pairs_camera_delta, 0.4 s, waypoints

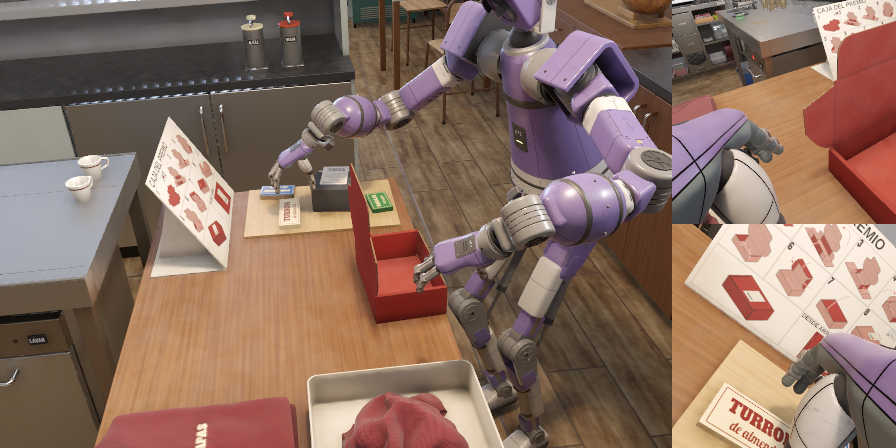R -113 -101 1801, 5 82 57, -100 6 0, 81, tips 15 -1 125, 21 94 125, 4 95 125, -13 95 122. L 216 95 1226, 7 56 83, 100 -2 -7, 96, tips 15 12 123, 21 -106 124, 4 -106 126, -13 -107 122. Base. Camera 1764, -6 -86 -52

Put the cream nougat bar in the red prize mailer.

R: position x=+0 y=+0 z=-1 grip=+1 thumb thumb_x=+0 thumb_y=+0 thumb_z=+0 index index_x=+0 index_y=+0 index_z=+0 middle middle_x=+0 middle_y=+1 middle_z=+0 ring ring_x=+0 ring_y=+0 ring_z=+0 | L: position x=+0 y=+0 z=+0 index index_x=+0 index_y=+0 index_z=+0 middle middle_x=+0 middle_y=+0 middle_z=+0 ring ring_x=+0 ring_y=+0 ring_z=+0 | base forward=+8 left=-30 turn_left=+1.8
